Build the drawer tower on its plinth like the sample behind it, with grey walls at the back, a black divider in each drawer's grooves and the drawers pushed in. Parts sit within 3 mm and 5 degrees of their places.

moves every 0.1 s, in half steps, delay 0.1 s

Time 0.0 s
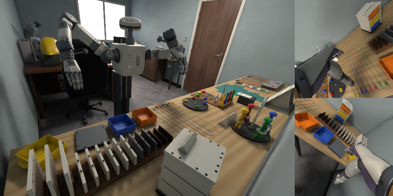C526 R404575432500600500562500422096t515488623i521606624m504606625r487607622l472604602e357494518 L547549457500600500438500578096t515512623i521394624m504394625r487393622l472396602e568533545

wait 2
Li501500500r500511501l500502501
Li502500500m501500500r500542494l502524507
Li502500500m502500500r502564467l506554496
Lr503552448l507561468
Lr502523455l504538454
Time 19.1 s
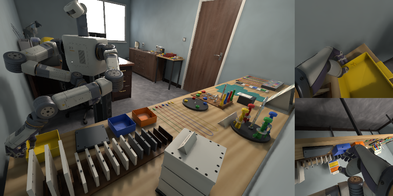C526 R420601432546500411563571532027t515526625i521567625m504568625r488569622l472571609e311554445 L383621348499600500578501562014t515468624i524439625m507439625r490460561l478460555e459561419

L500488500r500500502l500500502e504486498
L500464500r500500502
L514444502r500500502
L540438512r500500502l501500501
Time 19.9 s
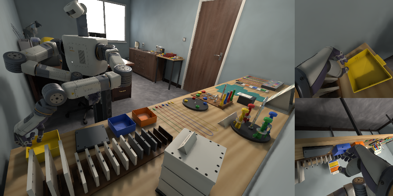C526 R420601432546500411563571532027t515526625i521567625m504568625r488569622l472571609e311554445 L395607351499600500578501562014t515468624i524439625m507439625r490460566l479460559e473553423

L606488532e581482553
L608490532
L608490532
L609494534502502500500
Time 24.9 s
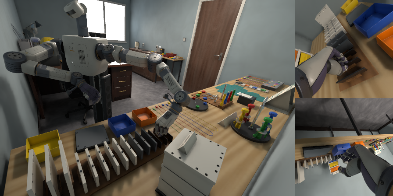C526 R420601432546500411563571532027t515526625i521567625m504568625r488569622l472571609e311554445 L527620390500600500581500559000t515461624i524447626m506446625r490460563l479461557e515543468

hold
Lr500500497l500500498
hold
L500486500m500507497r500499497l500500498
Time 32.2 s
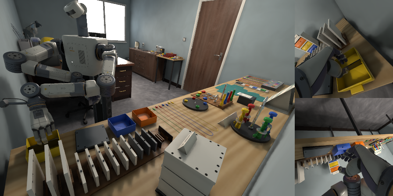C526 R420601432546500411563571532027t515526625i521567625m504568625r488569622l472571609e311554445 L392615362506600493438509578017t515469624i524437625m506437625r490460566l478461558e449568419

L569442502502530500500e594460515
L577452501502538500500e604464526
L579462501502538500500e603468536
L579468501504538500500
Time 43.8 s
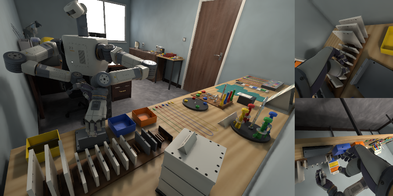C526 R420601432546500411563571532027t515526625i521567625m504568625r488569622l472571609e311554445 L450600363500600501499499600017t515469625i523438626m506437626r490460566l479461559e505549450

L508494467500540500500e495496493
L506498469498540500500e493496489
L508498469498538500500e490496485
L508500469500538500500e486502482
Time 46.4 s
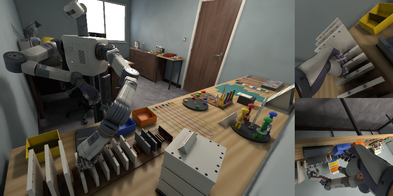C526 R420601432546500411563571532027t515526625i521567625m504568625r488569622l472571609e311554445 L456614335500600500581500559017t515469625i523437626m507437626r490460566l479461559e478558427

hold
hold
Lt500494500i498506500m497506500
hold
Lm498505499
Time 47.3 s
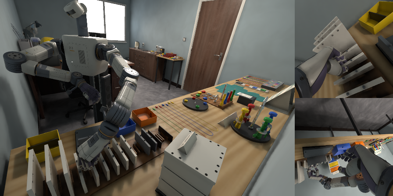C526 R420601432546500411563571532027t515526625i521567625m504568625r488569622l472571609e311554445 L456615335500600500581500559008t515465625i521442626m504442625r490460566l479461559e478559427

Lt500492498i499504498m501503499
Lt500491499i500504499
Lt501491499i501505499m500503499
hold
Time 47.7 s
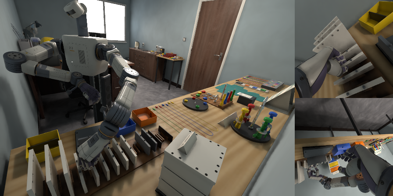C526 R420601432546500411563571532027t515526625i521567625m504568625r488569622l472571609e311554445 L456615335500600500581500559006t515464624i520443625m505443625r490460566l479461559e478559427

hold
L500474500
L498450502
L489430513
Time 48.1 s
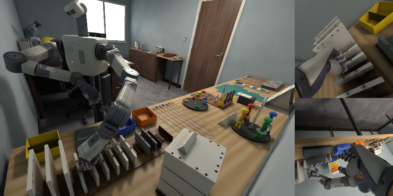C526 R420601431546500411563571532027t515526625i521567625m504568625r488569622l472571609e311554445 L456614335500600500581500559006t515463625i521442626m504442626r490460566l479461559e479558428

L477424527500502500500e543468521
L463424545500504500500
L452430556500506500500
L443436563500508500500
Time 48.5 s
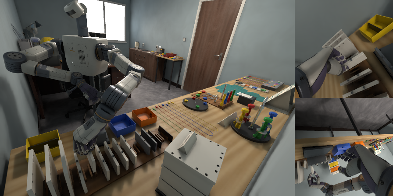C526 R420601432546500411563571532027t515526625i521567625m504568625r488569622l472571609e311554445 L452599340500600500582500558006t515463625i521442626m504442626r490460566l479461559e487552432

L439442565500508502500
L438452570502508502500
L436462574502508500500
L434480576502508500500
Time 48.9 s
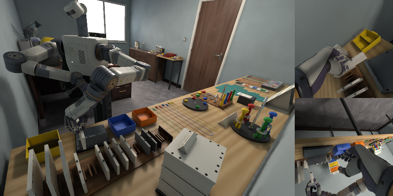C526 R420601432546500411563571532027t515526625i521567625m504568625r488569622l472571609e311554445 L439587354500600500585500553006t515463625i521442626m504442626r490460566l479461559e495549438

L432498574500508502500
L439530567500508502500e514502517
L450558556e512506515
L466582540
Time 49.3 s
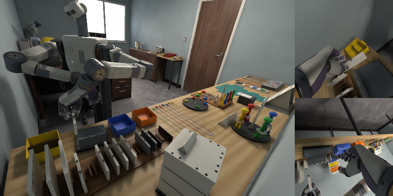C526 R420601432546500411563571532027t515526625i521567625m504568625r488569622l472571609e311554445 L426586369500600499588500548006t515463625i521442626m504442626r490460566l479461559e499549442

L479594525
L491584511
L496566504500502500500
L498534500
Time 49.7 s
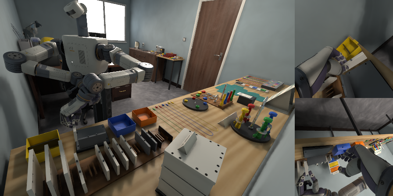C526 R420601432546500411563571532027t515526625i521567625m504568625r488569622l472571609e311554445 L421604376500600500588500548006t515463625i521442626m504442626r490460566l479461559e499553444

L500512500
hold
hold
hold
hold
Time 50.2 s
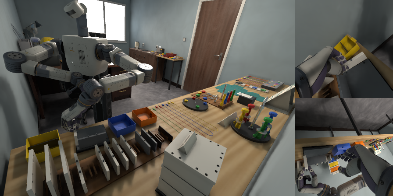C526 R420601432546500411563571532027t515526625i521567625m504568625r488569622l472571609e311554445 L421608376500600500588500547006t515463625i521442626m504442626r490460566l479461559e499554444

hold
L500508500502502498500
L502516500504502498500
L504518500504502498500
L504514500502502498500
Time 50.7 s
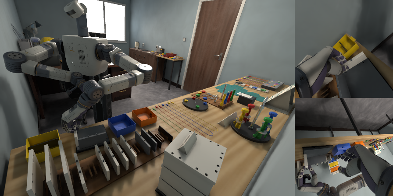C526 R420601432546500411563571532027t515526625i521567625m504568625r488569622l472571609e311554445 L421610376501600501589498546006t515463625i521442626m504442626r490460566l479461559e498555443

L502512500
L500512500
L498514500
L498514500
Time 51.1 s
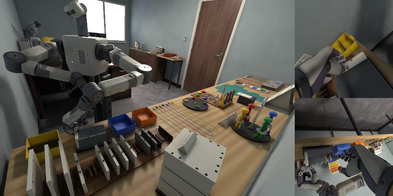C526 R420601432546500411563571532027t515526625i521567625m504568625r488569622l472571609e311554445 L422613376502600502589497545006t515463625i521442626m504442626r490460566l479461559e498556443

L500508500
hold
hold
hold
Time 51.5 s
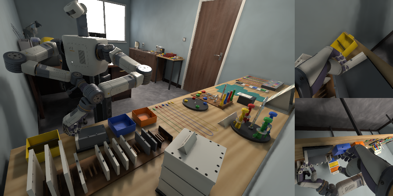C526 R420601432546500411563571532027t515526625i521567625m504568625r488569622l472571609e311554445 L421615376502600502589497545006t515463625i521442626m504442626r490460566l479461559e498556443

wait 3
Lt499500500i500501500m500501500
Lt500499500i500501500m500501500
Lt500502500i500498500m500498500
L500496500t500504500i499496500m500496500
L500478500t500506499i500494499m500494499
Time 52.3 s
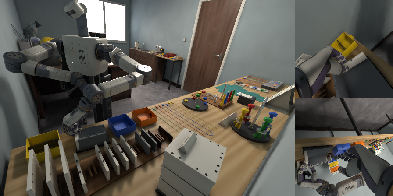C526 R420601432546500411563571532027t515526625i521567625m504568625r488569622l472571609e311554445 L421615376502600502589497545008t515465625i521442626m504442626r490460566l479461559e498556443

L504458498t500504499i501496499m501497499
L520448484500498500500i502499500
L544452467500496500500i502500500m501500500
L566464448500492500500t500499500m501500500
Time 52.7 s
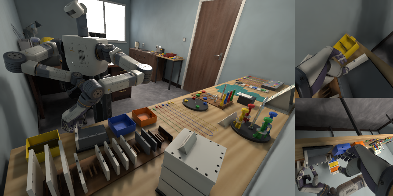C526 R420601432546500411563571532027t515526625i521567625m504568625r488569622l472571609e311554445 L423607374502600502589497546018t515470624i522437625m505437625r490460566l479461559e498554443

L579478438500490502500e502486498
L583488434498490502500i501500500
L585492434498490500500
L583498434498490500500
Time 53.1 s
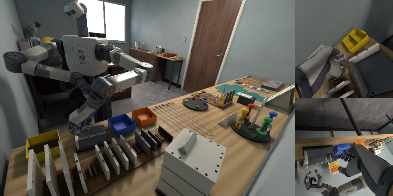C526 R420601432546500411563571532027t515526625i521567625m504568625r488569622l472571609e311554445 L438602362501600501586498551017t515469624i523437625m506437625r490460566l479461559e499552443

L585502434498490500500
L585510434498492500500
L579518438498492500500
L557530453
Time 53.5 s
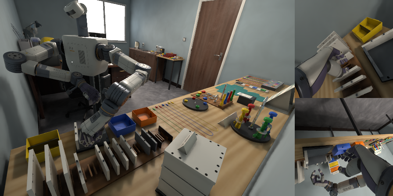C526 R420601432546500411563571532027t515526625i521567625m504568625r488569622l472571609e311554445 L456602349500600501582499557017t515469624i524437625m506437625r490460566l479461559e495553439

L535538472
L515526488
L506510497
hold
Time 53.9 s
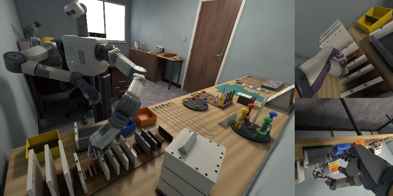C526 R420601431546500411563571532027t515526625i521567625m504568625r488569622l472571609e311554445 L464608342500600500581500559017t515469624i524437625m506437625r490460566l479461559e489556434

hold
hold
hold
hold
L498512498
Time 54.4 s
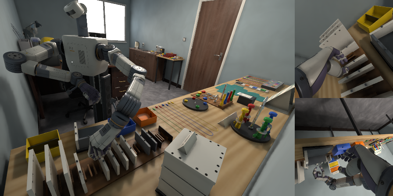C526 R420601432546500411563571532027t515526625i521567625m504568625r488569622l472571609e311554445 L464608342500600500581500559017t515469624i524437625m506437625r490460566l479461559e489556434

L498524496
L498534496502498502500
L498532498
L498522500500500500500
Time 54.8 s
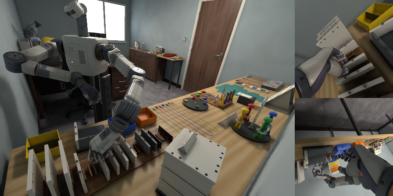C526 R420601432546500411563571532027t515526625i521567625m504568625r488569622l472571609e311554445 L464613341500600501580500559017t515469624i524437625m506437625r490460566l479461559e487557433

hold
hold
hold
Lt500495500i497506500m498506500
hold
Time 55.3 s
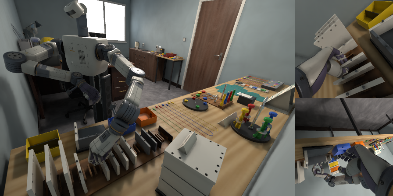C526 R420601432546500411563571532027t515526625i521567625m504568625r488569622l472571609e311554445 L464615341500600500581500559017t515469624i524437625m506437625r490460566l479461559e487559433

Li498506500
Li499502500
Lt500496500i500502500m499502500
Lt500494499i499502500m499503500
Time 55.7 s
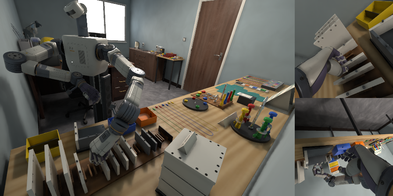C526 R420601432546500411563571532027t515526625i521567625m504568625r488569622l472571609e311554445 L464615341500600500581500559008t515466625i521442626m504442625r490460566l479461559e487559433

Lt501492499i500503500
Lt501492498i499504499m501503499
Lt501491497i500504498m501504497
Lt501491496i500503499m502503497
hold
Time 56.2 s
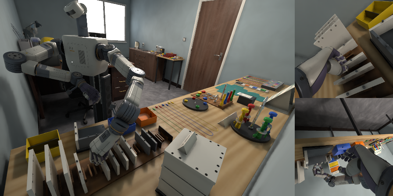C526 R420601432546500411563571532027t515526625i521567625m504568625r488569622l472571609e311554445 L464615341500600500581500559006t515464625i521442626m504443626r490460566l479461559e487559433

hold
L500476500e506482501
L500450502
L498430516
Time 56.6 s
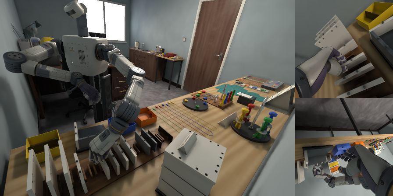C526 R420601431546500411563571532027t515526625i521567625m504568625r488569622l472571609e311554445 L464612341500600500581500559006t516463624i521442626m505442625r490460566l479461559e487558433

L492426537500502500500
L488424556500506500500
L486430570500508500500
L483436582500508502500
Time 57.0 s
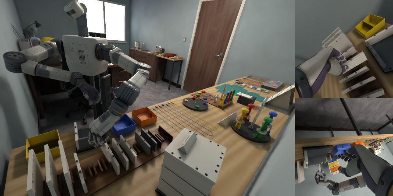C526 R420601432546500411563571532027t515526625i521567625m504568625r488569622l472571609e311554445 L462597350500600500582500557006t516463624i521441626m505442625r490460566l479461559e495552439

L482442587500506502500
L480452591502508502500
L479462595502508500500
L479478599502508500500
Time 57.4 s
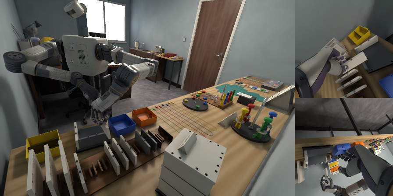C526 R420601432546500411563571532027t515526625i521567625m504568625r488569622l472571609e311554445 L459586368500600500585500552006t516463624i521441626m505442625r490460566l479461559e507546453

L479498597500508502500
L482530589502508502500
L484560574502506502500
L490582550
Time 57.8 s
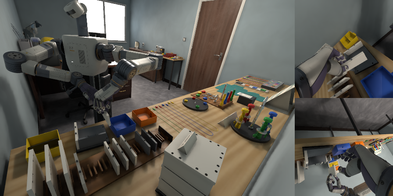C526 R420601432546500411563571532027t515526625i521567625m504568625r488569622l472571609e311554445 L455588387501600500588500548006t516463624i521441626m505442625r490460566l479461559e514540467

L493592529
L497584512
L498566504
L500536500
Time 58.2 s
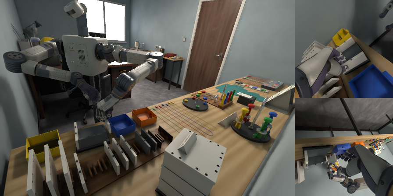C526 R420601432546500411563571532027t515526625i521567625m504568625r488569622l472571609e311554445 L453606393500600501588500547006t516463624i521441626m505442625r490460566l479461559e516539471

hold
hold
hold
hold
hold
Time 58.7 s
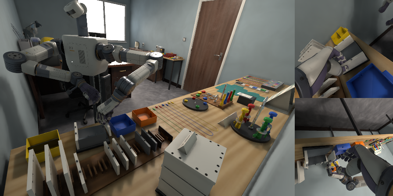C526 R420601432546500411563571532027t515526625i521567625m504568625r488569622l472571609e311554445 L453608393500600500588500547006t516463624i521441626m505442625r490460566l479461559e515540470

hold
L498502498501504506500
L493506495502506514500
L493514493502506514500
L495516493501504510500
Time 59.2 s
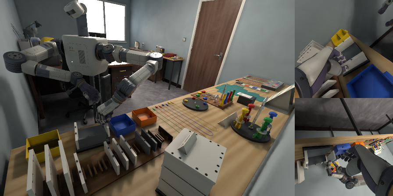C526 R420601432546500411563571532027t515526625i521567625m504568625r488569622l472571609e311554445 L452609392494600501589505545006t516463624i521441626m505442625r490460566l479461559e515540469

L498514496501504506500
L500510500
L500510502
L500512500
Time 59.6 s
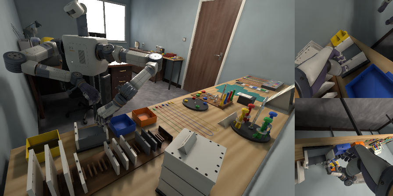C526 R420601432546500411563571532027t515526625i521567625m504568625r488569622l472571609e311554445 L452612392490600502590508543006t516463624i521441626m505442625r490460566l479461559e515542468

L500512500
L500512500
L500508500
hold
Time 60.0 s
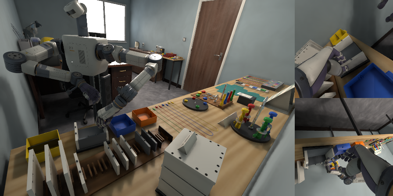C526 R420601432546500411563571532027t515526625i521567625m504568625r488569622l472571609e311554445 L452615392490600502590508543006t516463624i521441626m505442625r490460566l479461559e514543467

hold
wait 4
Lt499500500i500501499m499501500
Lt499500500i500501500m500501500
Lt500502500i500498500m500498500
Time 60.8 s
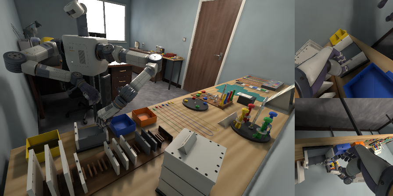C526 R420601432546500411563571532027t515526625i521567625m504568625r488569622l472571609e311554445 L452615392490600502590508543007t515464624i521441626m505442625r490460566l479461559e514543467

L500496500t500503500i499496500m500496500
L500478500i499496500m500496500
L498456498i500495500m500498500
L492440481498498498500t500502500i502498500m501499500
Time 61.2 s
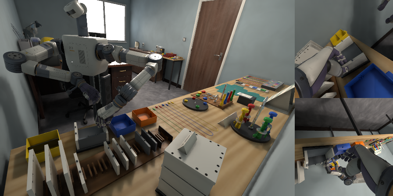C526 R420601432546500411563571532027t515526625i521567625m504568625r488569622l472571609e311554445 L452612392490600502590508543014t515467624i520437626m505438625r490460566l479461559e514542467

L483436460496496496500i503500499
L474442435491496493500t500502500
L468450419489494489500e473520441
L465458409489492489500i501501500e466520435
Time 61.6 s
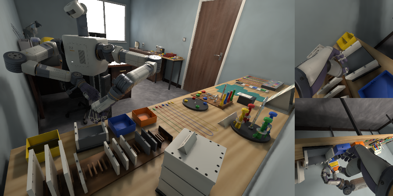C526 R420601432546500411563571532027t515526625i521567625m504568625r488569622l472571609e311554445 L448599382494600497589507545016t515468624i523437625m506437625r490460566l479461559e513543464

L463460408487492489500e460516430
L463466408486492487500
L463466408484492488500
L461470406484492488500
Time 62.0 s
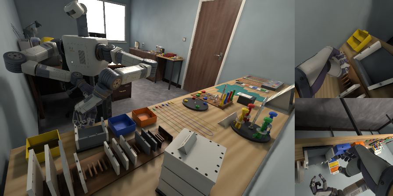C526 R420601432546500411563571532027t515526625i521567625m504568625r488569622l472571609e311554445 L441592362503599488587503550016t515469624i524438626m506437625r490460566l479461559e505547449

L461472404484492488500
L461476404486492487500
L463480404486492487500
L463484404486492487500e422488439
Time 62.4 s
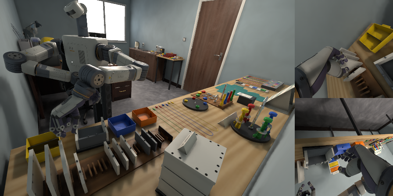C526 R420601432546500411563571532027t515526625i521567625m504568625r488569622l472571609e311554445 L433586342512597479584501554016t515469624i524438626m506437625r490460566l479461559e491549435

L461486404487494489500
L460492402487494489500
L463504408489494491500
L474522429491496493500
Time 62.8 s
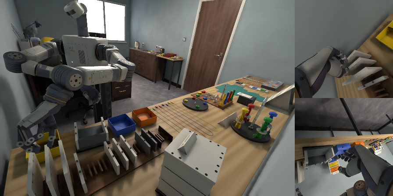C526 R420601432546500411563571532027t515526625i521567625m504568625r488569622l472571609e311554445 L425583322520594472581500558016t515469624i524438626m506437625r490460566l479461559e473546422

L487536459
L498528482
hold
L500502500
